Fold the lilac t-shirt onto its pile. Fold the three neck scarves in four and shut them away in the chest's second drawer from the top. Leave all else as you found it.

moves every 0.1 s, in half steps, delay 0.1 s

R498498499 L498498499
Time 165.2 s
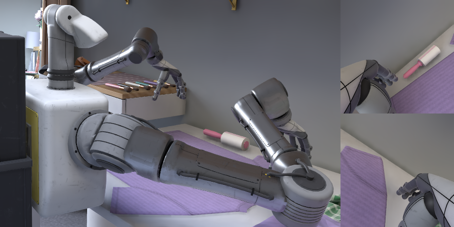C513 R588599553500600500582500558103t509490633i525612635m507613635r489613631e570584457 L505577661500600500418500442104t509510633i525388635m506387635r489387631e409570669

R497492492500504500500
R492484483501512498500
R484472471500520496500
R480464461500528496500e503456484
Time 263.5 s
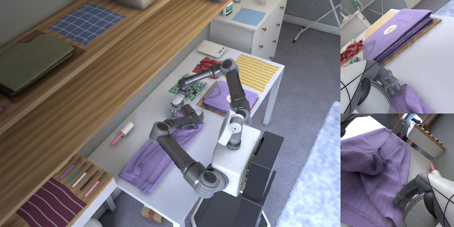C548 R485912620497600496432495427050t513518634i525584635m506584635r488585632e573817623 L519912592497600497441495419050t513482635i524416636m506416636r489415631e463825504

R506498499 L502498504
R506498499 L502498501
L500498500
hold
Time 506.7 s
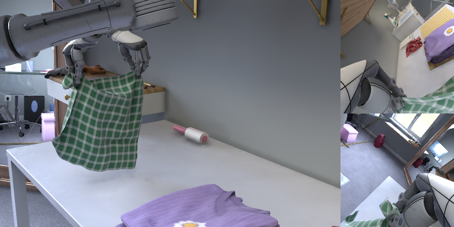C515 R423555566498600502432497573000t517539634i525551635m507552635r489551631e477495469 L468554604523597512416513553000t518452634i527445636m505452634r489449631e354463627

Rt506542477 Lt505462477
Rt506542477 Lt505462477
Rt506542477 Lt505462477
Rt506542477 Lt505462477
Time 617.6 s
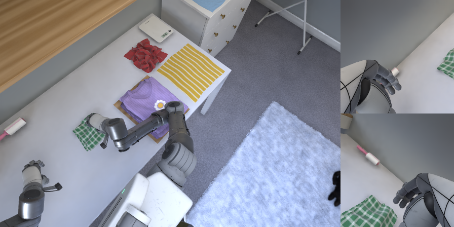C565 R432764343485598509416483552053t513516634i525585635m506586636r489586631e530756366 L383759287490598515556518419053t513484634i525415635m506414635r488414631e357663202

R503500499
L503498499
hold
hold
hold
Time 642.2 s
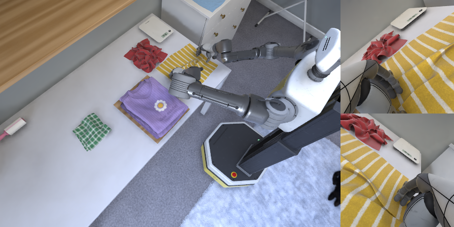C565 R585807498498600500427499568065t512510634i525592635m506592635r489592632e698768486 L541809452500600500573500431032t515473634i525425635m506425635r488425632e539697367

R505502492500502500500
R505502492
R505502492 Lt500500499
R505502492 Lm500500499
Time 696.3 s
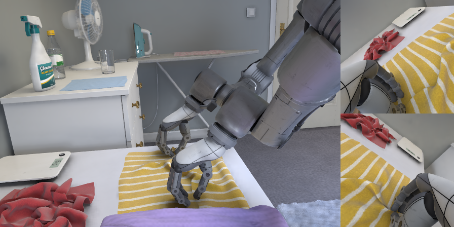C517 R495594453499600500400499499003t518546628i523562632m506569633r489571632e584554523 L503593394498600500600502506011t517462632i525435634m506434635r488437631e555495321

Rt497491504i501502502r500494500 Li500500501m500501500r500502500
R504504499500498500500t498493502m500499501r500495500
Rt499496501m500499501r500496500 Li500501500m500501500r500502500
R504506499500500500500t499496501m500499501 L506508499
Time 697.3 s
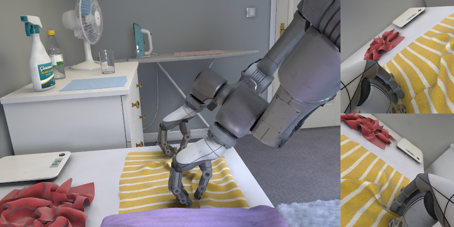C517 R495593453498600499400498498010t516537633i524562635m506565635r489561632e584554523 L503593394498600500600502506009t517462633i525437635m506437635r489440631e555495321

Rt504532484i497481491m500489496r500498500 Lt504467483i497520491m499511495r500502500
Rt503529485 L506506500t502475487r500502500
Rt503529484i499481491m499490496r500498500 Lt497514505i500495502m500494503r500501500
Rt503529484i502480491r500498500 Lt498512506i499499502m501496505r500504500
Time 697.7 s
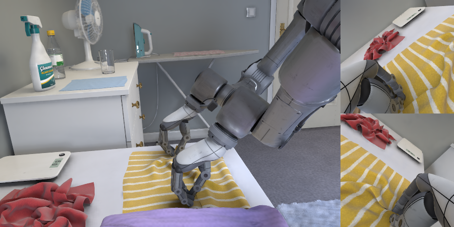C517 R495593453498600499400498498000t518544631i519559634m506559633r489559632e584554523 L503593394498600500600502506000t519449629i526442634m506446631r489442631e555495321

Rt503530484i502479491m500491496r500498500 Lt498507505i499501502m501498504r500505500
Rt503530484m500490496r500498500 Lt500499502i500501501m500503501r500506500
Rt503530485i495480491m499489496r500498500 Lt500497501i500504500m500504500
Rt503530484i495479490r500498500 Lt501496501i500505500m500505500
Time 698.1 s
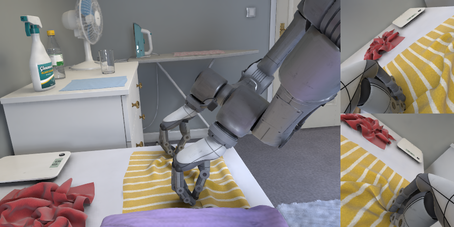C517 R496593453498600499400498498000t518546631i525558634m507559634r489556632e584554523 L503593394498600500600502506000t517456634i525443635m506444635r489448632e555495321

Rt503531484m499488495r500498500 Lt501495500i500505499m500505500
Rt504531483i494479490r500498500 Lt501492498m500502499
Rt504531483 Lt503476490i496514494m499507496
Rt504531483i494478490m499488494 Lt505462480i494521490m499511493
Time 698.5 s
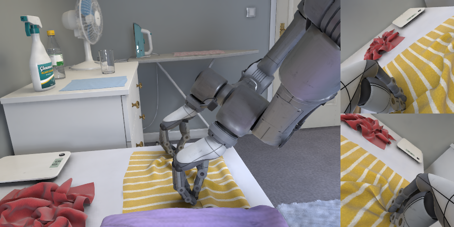C517 R496593453498600499400498498000t518546631i526558635m507558635r489554632e584554523 L503593394498600500600502506000t518455635i526445636m506447636r489449632e555495321

Rt504532483r500499500 Lt506458476i493525488m499513493
Rt504532482i495477489m499488494 Lt505460476i493526487
Rt504533482m500487494r500499500 Lt505462477m499507496
Rt504533482 Lt505462477
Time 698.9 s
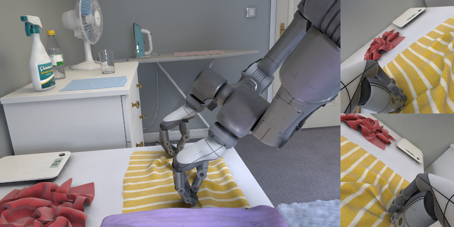C517 R495593453498600499400498498000t518546632i525557635m506558635r489553632e584554523 L503593394497600501600502506000t519449634i527444636m506454632r489449632e555495321

R504504501t504533482r500499500 L504506501t505462478
R504500499t504534482i495476489 L504500501t505463478
R502492500t504534481i495476488 L504492501t505463478e486494524
R504484499t504534481i495475488m498487493 L504484501t505463478
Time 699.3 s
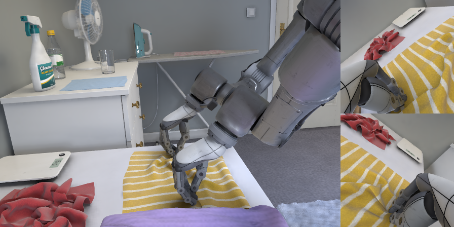C517 R495593453498600499400498498000t518545632i525558636m508557635r489552632e584554523 L503592394498600500600502506000t519448633i527444636m507454632r489449632e555495321

R504484499t504535481 L506484500t505463478
R504492499t504535481 Lt505463478
Rt504535480m498486493 Lt499505501i498503499m500492503r500497500
Rt504535480i494474487 Lt499507501i498501500m499491504r500496500
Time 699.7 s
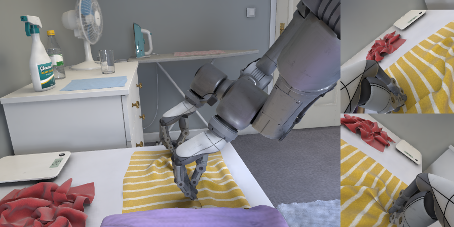C517 R495590453498600499400498498000t518546633i525558636m508557635r489552632e583553524 L503589394498600500600502506000t519448633i527444636m507454632r489449632e554492321

R504498501500500500500t505535480 L504498499500500500500i499501499
Rt505536480 Lt499505500
Rt505536480 Lt499507501i501494502m500489504r500495501
Rt505536480 Lt497518501i501482503m500479504r500483501
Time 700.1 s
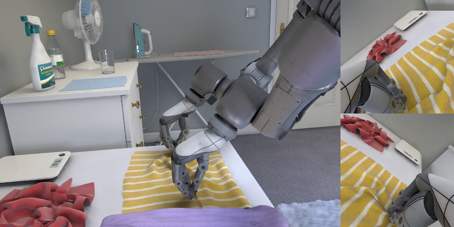C517 R496589454498600499400498498000t518546633i526557636m510557636r489552632e583553524 L503588394498600501600502506000t517456634i526446636m506447635r489445632e554491320

Rt505536480 L504504501t495529500i503470502m500472501r500472501
Rt505536480 Lt496528498i501470499m500472499r500473499
Rt505536480 Lt497517498i498481497
Rt505536480 Lr500492499
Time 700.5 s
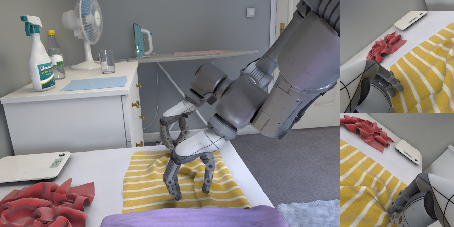C517 R496589454498600499400498498000t518546633i526557636m510557636r489552632e583553524 L503588394498600501600502506054t513485634i528414638m506415636r488415632e554491320

Rt505536480 Li498498499
Rt505536480
Rt505536480 Lt500499500m501500499
Rt505536480 L506504500i500500499
Rt505536480 L508504500t500499501
Rt505536480m496485493
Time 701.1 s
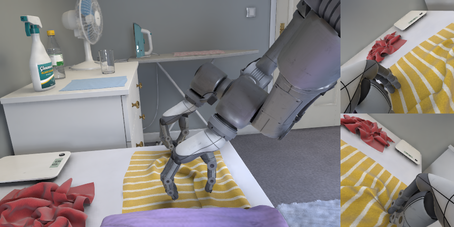C517 R496589454498600499400498498000t518546633i526557636m510557636r489552632e583553524 L503588394498600501600502506061t512488633i525410635m507411635r488411632e554491320

Rt505536480
Rt505536479 L506504500
Rt505536479i493474487m497485492
Rt505536480
Rt505537479 L506504500
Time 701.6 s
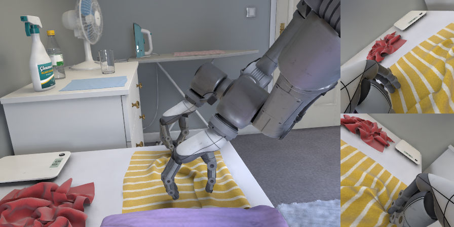C517 R496589454498600499400498498000t518546633i526557636m510557636r489552632e583553524 L503588394498600501600502506061t512488634i525410635m507411635r488411632e554491320

Rt505537479i493474487 L508504500
Rt505537479
Rt505537479 L506504500
Rt505537479m496485492 L506502500
Rt505537479
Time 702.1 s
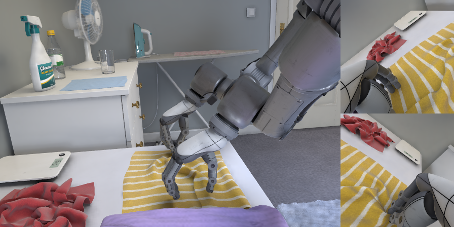C517 R496589454498600499400498498000t518545633i526556636m509557636r489552632e583553524 L504588394498600501600502506061t512488634i525410635m507411635r488411632e554492320

Rt505537479 L506504500
Rt505537479
Rt505537479 L508504500
Rt505537479 L508504500498500499500
Rt505537479 L506504500
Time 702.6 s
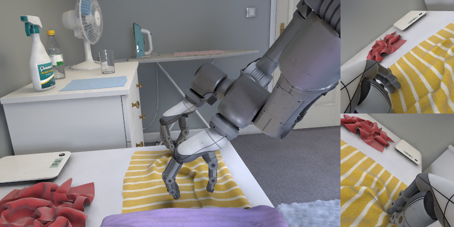C517 R496589454498600499400498498000t518545633i526556636m509557636r489552632e583553524 L504588395498600501600502506061t512488634i525410635m507411635r488410632e554492320

Rt505537479
Rt505537479
Rt505537479
Rt505537479
Rt505537479
Rt505537479 L506508500
Rt505537479 L506514500
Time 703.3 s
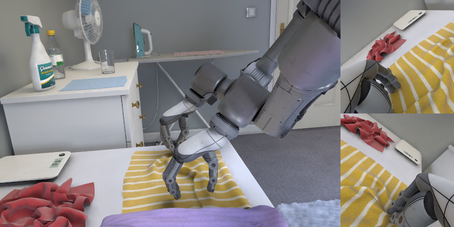C517 R496589454498600499400498498000t518545633i526556636m509557636r489552632e583553524 L504588395498600500600502506061t512488634i525410635m507411635r488410632e554491321

Rt505537479 L504518499
Rt505537479 L504518499
Rt505537479 L504518501
Rt505537479 L506516500
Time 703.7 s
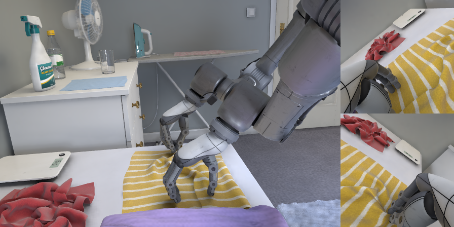C517 R496589454498600499400498498000t518545633i526556636m509557636r489552632e583553524 L504591395498600500600502506061t512488634i525410635m507411635r488410632e554494321

Rt505537479 L506514500
Rt505537479 L506510500
Rt505537479
Rt505537479
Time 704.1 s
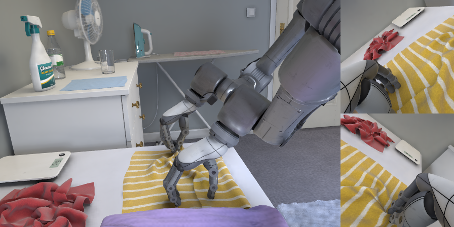C517 R496589454498600499400498498000t518545633i526556636m509557636r489552632e583553524 L504593395498600500600502506061t512487634i525410635m507411635r488410632e555495321

Rt505537479
Rt505537479 Li500501500
Rt505537479 Lt501497500i500504500m500504500r500504500
Rt505537479 Lt501496500i500505500m500505500r500505500
Rt505537479 Li500505500m500505500r500505500
Rt505537479 Lt501496500i500504500m500503500r500503500
Rt505537479 Lt501495500
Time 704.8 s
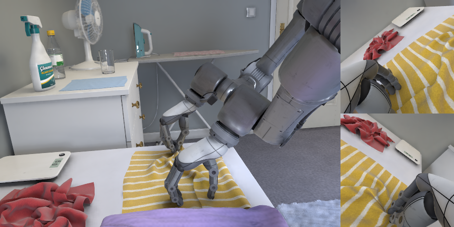C517 R496589454498600499400498498000t518545633i526556636m509557636r489552632e583553524 L505593395499600500600501506055t512487634i525415635m507416635r488415632e555495321

Rt505537479
Rt505537479 Lt501495500
Rt505537479 Lt501484498i499508499m500504499r500504500
Rt505537479 Lt502471494i499516497m500508498r500506500
Rt505537479 Lt502470493i499517497m500510498r500507500
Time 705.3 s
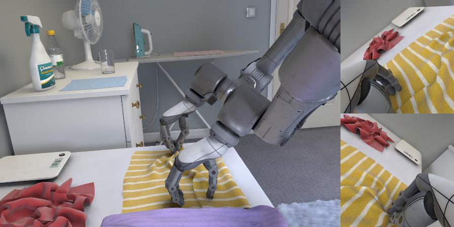C517 R496589454498600499400498498000t518545633i526556636m509557636r489552632e583553524 L505593395499600500600501506047t513481634i525420635m507418635r489418632e555495321

Rt505537479 Lt498511501i501492501m500496501r500497500
Rt505537479 Lt496522505i501484503m500493502
Rt505537479 Lt496520504i501487502
Rt505537479 Lt498509501
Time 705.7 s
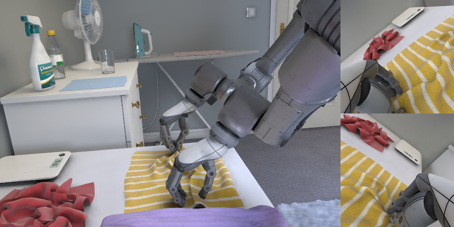C517 R496589454498600499400498498000t518545633i526556636m509557636r489552632e583553524 L504593395498600500600502506037t515473633i525421635m507420635r488419632e555495321

Rt505537479 Lt499506500
R504498501500500500500t505537479 L504498499500500500500
Rt505537479 Lt499505500
Rt505537479 Lt500501500
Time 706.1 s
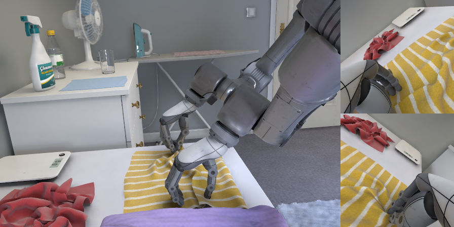C517 R496589454498600499400498499000t518545633i526556636m509557636r489552632e583553524 L504592395498600501600502506048t513482634i525418635m507418635r488417632e555495321

Rt505537479 Lt500498500
Rt505537479 L504504501
Rt505537479
Rt505537479
Rt505537479
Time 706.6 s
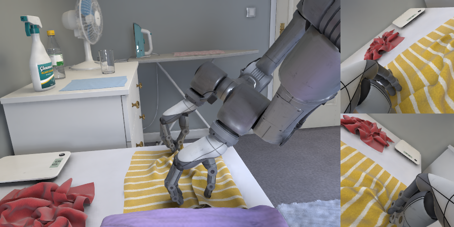C517 R496589454498600499400498499000t518545633i526556636m509557636r489552632e583553524 L504592395498600501600502506047t513481634i525418635m507418635r488417632e555495321

Rt505537479 L506508500
Rt505537479 L506510499500500498500
Rt505537479 L506510499499502496500
Rt505537479
Rt505537479
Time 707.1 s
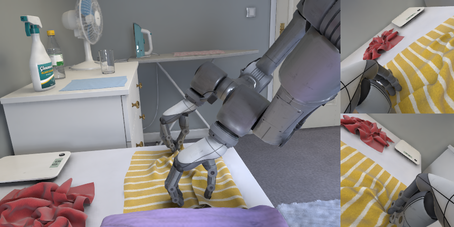C517 R496589454498600499400498499000t518545633i526556636m509557636r489552632e583553524 L504593395499600501600501506047t513481634i525418635m507418635r488417632e555495321

Rt505537479
Rt505537479
Rt505537479 Lr500501500
Rt505537479 Lt501496500i500504500m500503500r500505500
Rt505537479 Lt501495500i500505500m500505500
Rt505537479
Rt505537479 Lt500492499i499504500m500502500r500503500
